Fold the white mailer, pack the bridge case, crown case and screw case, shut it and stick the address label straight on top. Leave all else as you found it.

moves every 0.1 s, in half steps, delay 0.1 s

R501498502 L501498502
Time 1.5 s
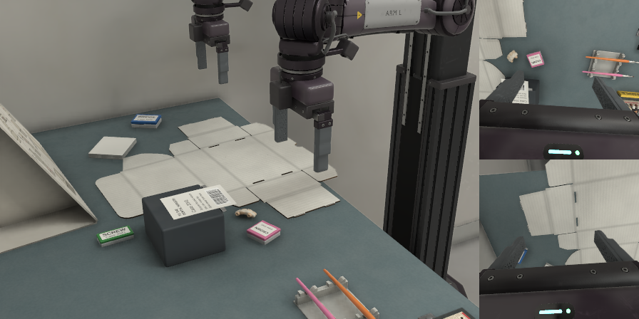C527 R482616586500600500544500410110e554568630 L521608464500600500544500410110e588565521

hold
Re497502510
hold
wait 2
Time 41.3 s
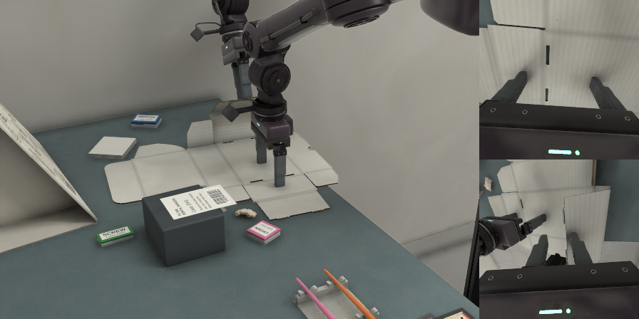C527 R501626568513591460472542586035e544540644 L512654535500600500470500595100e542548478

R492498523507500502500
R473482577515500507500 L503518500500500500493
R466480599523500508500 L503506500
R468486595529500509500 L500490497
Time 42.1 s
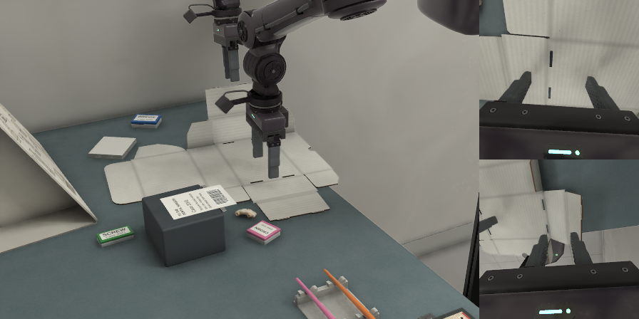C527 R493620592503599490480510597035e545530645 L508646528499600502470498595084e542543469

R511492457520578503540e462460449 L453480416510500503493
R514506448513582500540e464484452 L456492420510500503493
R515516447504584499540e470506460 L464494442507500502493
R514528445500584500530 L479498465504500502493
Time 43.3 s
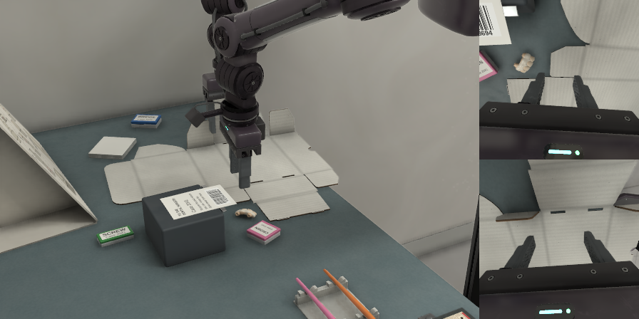C527 R492642568500600500595500530078e531541622 L497643510497599510469490595042e545540456

L503498500500500500493
hold
L502500499
hold
R504498499
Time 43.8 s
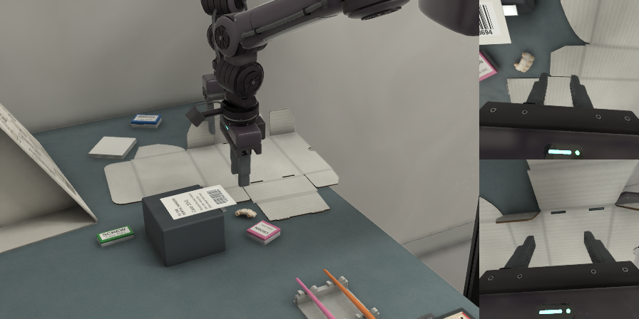C527 R491642568500600500595500530078e531541622 L497643510497599510469490595035e545540456

R507498500
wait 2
R502498499
hold
R502504499
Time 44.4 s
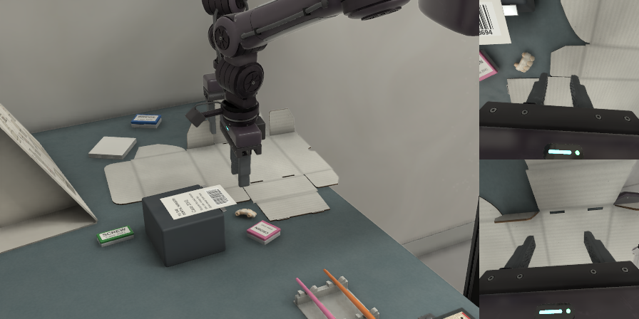C527 R492642568500600500595500531078e531541622 L497643510497599510469490595035e545540456

R503518498
R504534495 L500510497500506500500
R501544494 L498532494498514501500
R502548496e497524475 L497546492497514502500
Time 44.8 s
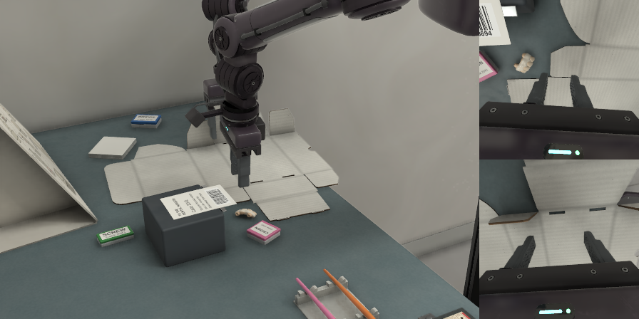C527 R492648567500600500595500531078e530545620 L496645509498599510473490596035e545541457

R502542499e496518478 L496544495498508501500
R503532500 L500532503500504500500
R504522499 L502520506500502497500
R506524501 L498510511
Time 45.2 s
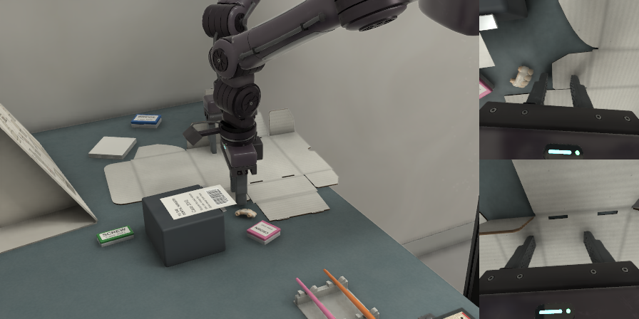C527 R492654567500600500595500531077e530547617 L496654509498600509478491597035e544545462

L492504513
L492502516
L492502513
L496498511
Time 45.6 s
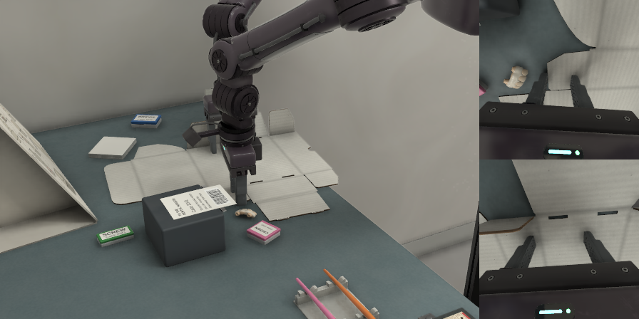C527 R492654567500600501595500531077e530547617 L496654511499600508478492597036e544546465

L496494508502500503500
L496492508502500513500
L496492508501500524500
L497490510500496530500
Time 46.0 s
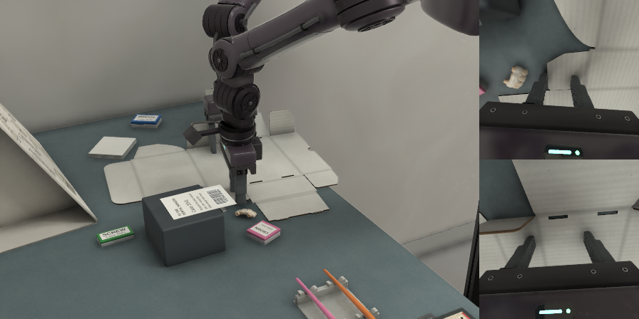C527 R492654567500600500595500530077e530547617 L495654511493600507478492597036e544545460

L497490510499492533500
L497490510502484526500
L497488510511474514500
L496482511518478501500
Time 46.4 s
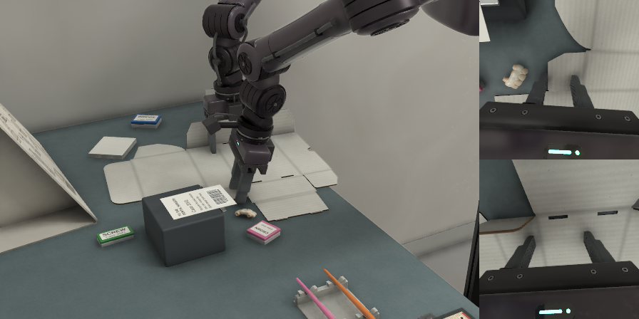C527 R492654567500600500595500530077e530547617 L495652511472596504471487595036e547545454

L496476515525494487500
L495468524531508477500
L493464530529516476500
L490462537527518483500
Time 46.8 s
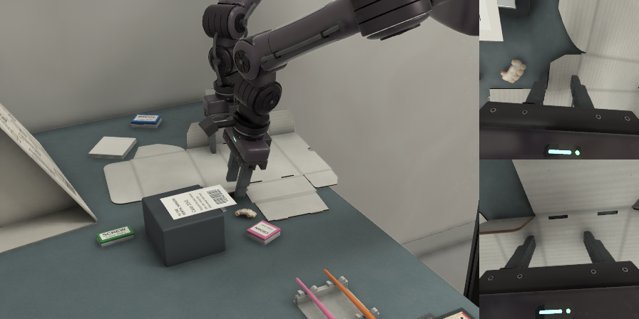C527 R491654567500600501595500530077e530547617 L494647513484597520466475591036e548544450

L489464543525512497500e499492498
L486474548522506506500
L484482549518502507500
L485494551512500503500
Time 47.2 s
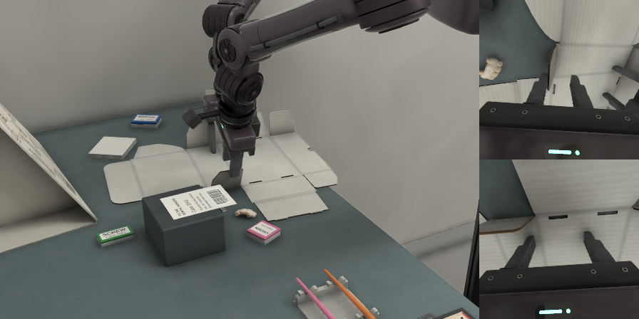C527 R491654567500600500595500530077e530546617 L491641522488592537472461588035e548544450

L484508552
L484522549
L485530543
L489536533
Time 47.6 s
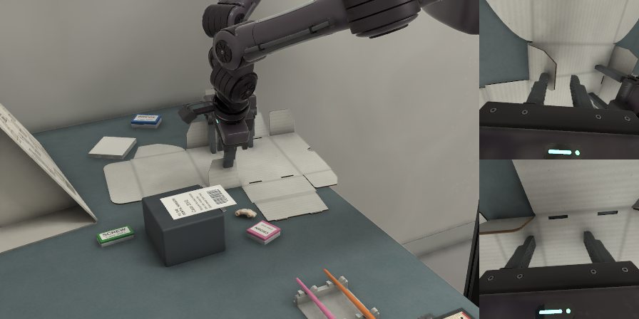C527 R491654567500600500595500530077e530546617 L488643532488591540473458586035e545548460

L492536523
L497528512501500502500
L499514506
L501490494
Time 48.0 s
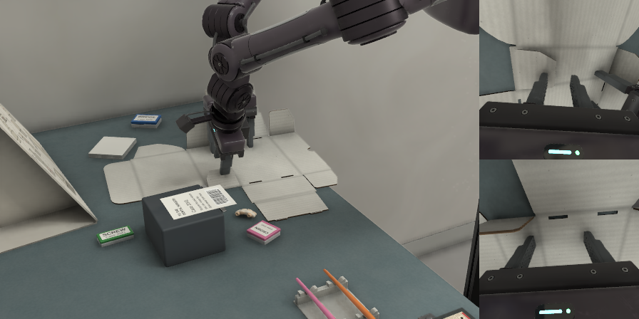C527 R491654567500600500595500530077e530546617 L487650537487591540473458586035e545551465

L505458484
L510442463497500500500
L517446443492500496500
L525462429482500493500
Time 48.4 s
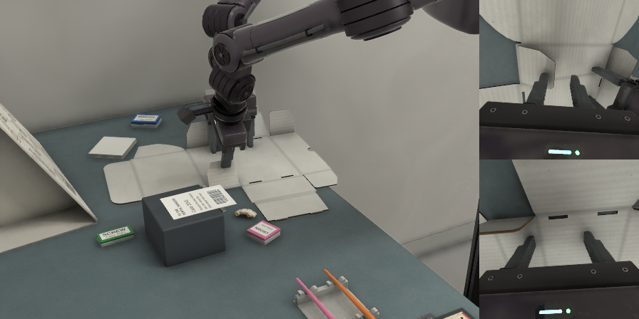C527 R491654567500600500595500530077e530546617 L489641531487591539473459587035e546545456

L534478425473500490500e500456483
L555490440476500491500e503462480
L583494468485500493500e515482464
L604502490490500497500e522496456
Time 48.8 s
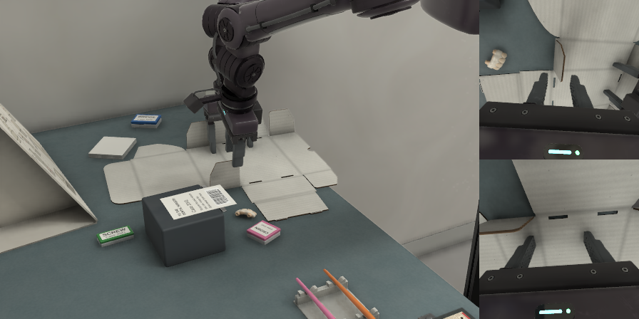C527 R491654567500600500595500530077e530546617 L498636517492597524471475592035e548537448

L608508505493500498500
L608516515492500496500
L604520523489500496500
L599522524489500496500
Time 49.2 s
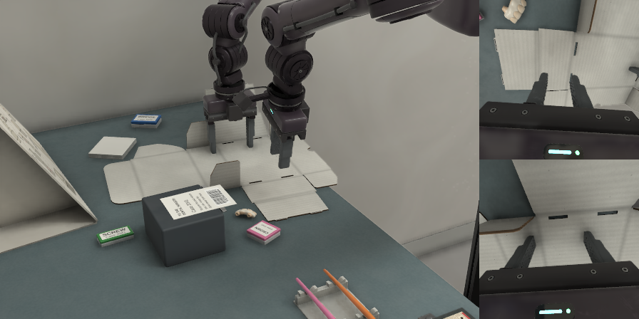C527 R491654567500600500595500530077e530547617 L522638519494598518470481594035e550540445

L588520522490500497500
L571516515492500496500e489510523
L547512510495500496500
L524506505
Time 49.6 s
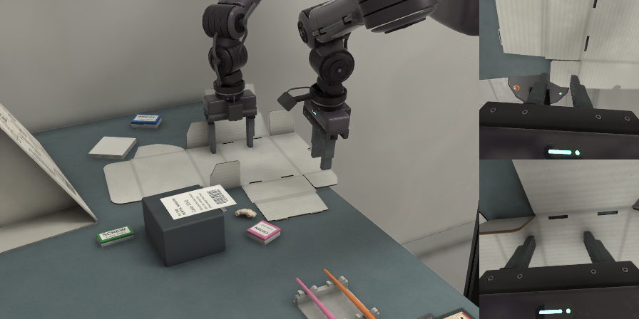C527 R491654567500600500595500530077e530547617 L540642523496599511470488595035e549542449

L511504502
hold
hold
hold
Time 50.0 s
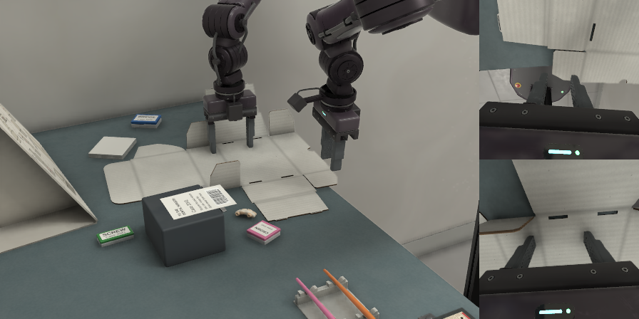C527 R491654567500600500595500530077e530547617 L542643523497599511470489595035e549543449

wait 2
L496500501
hold
L498500501
hold
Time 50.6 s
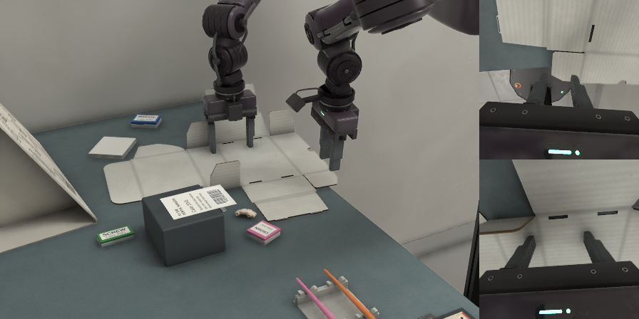C527 R491654567500600500595500530077e530547617 L542643523497599511470489595035e548543449

hold
L496516498497508500500
L492532496497514500500
L492546496497512500500
L494552499497510500500
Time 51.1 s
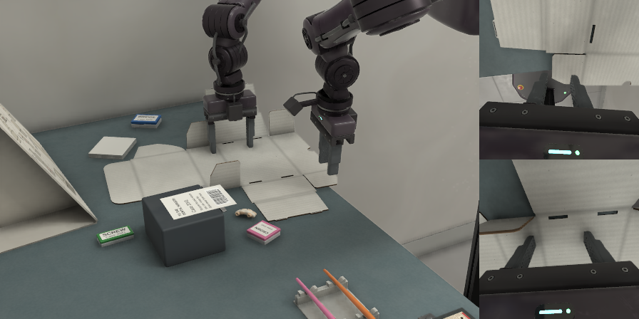C527 R491654567500600500595500530077e530547617 L540648523497600509476490597035e548546451

L495540504
L496520508500502497500
L495506514
L496504518
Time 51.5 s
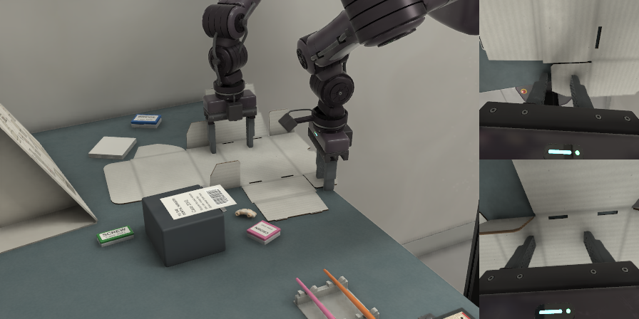C527 R491654567500600500595500530077e530547617 L540654523499600508479492597036e547548455

L494502519
hold
L497498510504500502500
L496494508503500508500
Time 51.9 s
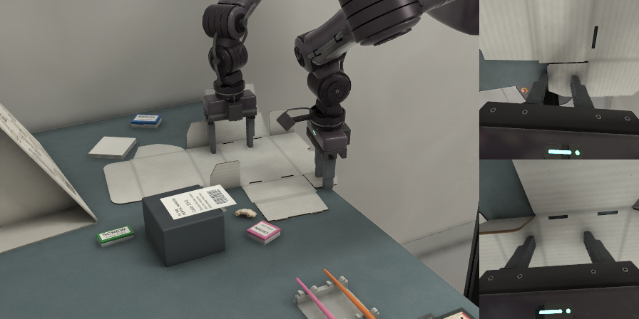C527 R491654567500600501595500530077e530547617 L539654525499600507479493598037e547549456

L496492508503498518500
L496492508500498527500
R507524500 L496492508499494533500
L494492509501488532500
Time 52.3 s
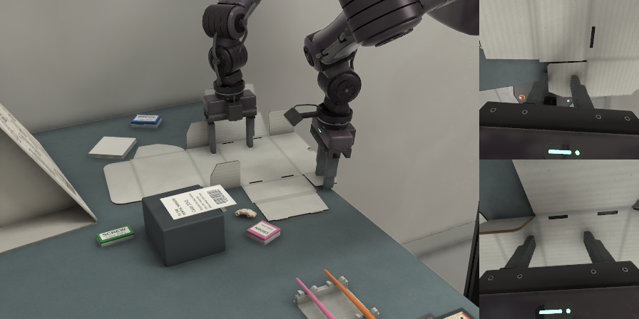C527 R491654567500600501595500530077e530547617 L539654525485599506479491597036e547549456

L493490508505478521500e500504500
L492486506513474508500
L492480509521484495500
L492472516527500483500
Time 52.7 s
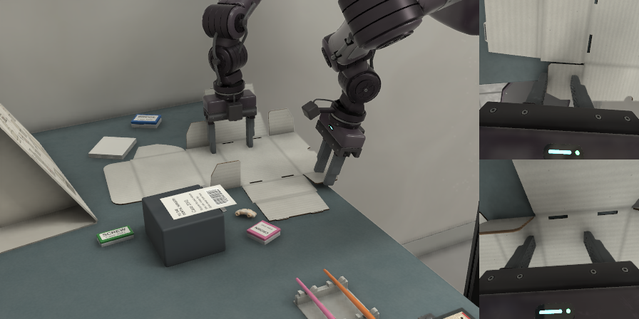C527 R491654567500600500595500531077e530547617 L539651525473596507466483592036e548549452

L489466523531512477500
L487462529529518479500
L484462539526514491500
L480468544524508505500
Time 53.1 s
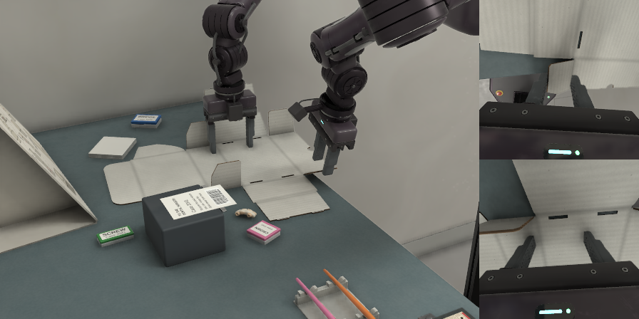C527 R491654567500600501595500531077e530547617 L538644529491596527470471591036e552545444

L484478549520504507500
L484486552516500505500
L484500552510500503500
L484514552e479516543
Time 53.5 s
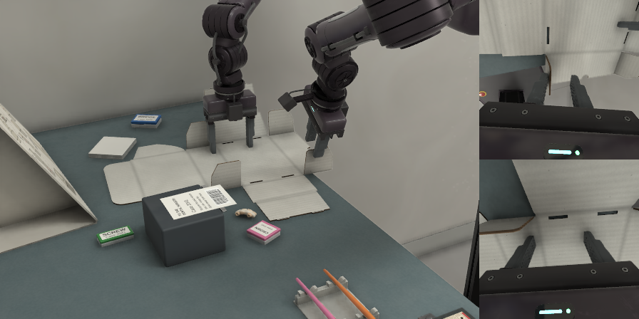C527 R491654567500600501595500531077e530547617 L534640540488591540473459587035e551547446

L486528545e479514545
L489536538e485522541
L492536526e494526532
L493532518e497520522
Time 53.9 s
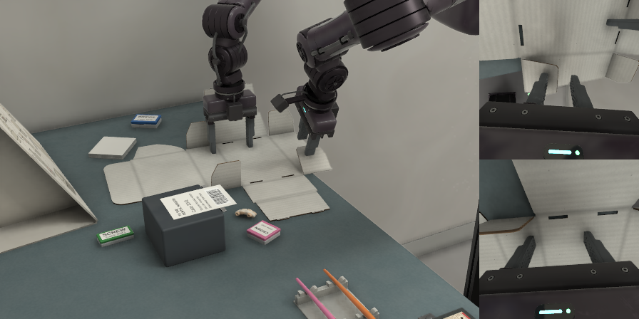C527 R491654567500600500595500531077e530547617 L531647549488591540473458587035e548552455

L497520510
L501506502
L504474489
L508448474
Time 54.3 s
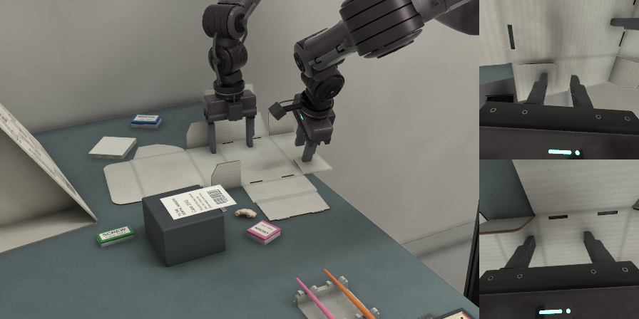C527 R491654567500600500595500531077e530547617 L531649551488591540474458587035e548552455

L513442453496500498500
L519452434488500497500
L517470423477500492500
L508486417471500491500e497458492
